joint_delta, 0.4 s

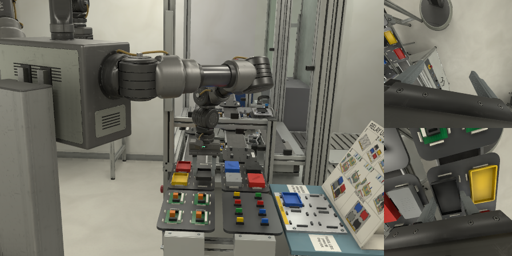R joints 90 31 -115 109 -67 -8 137, 468 -228 53, 0 0 -100, -49 87 0, 55. L joints -19 142 49 127 -67 47 169, 375 293 437, 0 0 -100, 0 100 0, 110. Torso joints 936. Base. Camera -735 -925 598, 82 51 -26, 54 -84 2

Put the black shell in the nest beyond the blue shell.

R541595487479497543386490 L496499501504503494505500 T504 B500500500
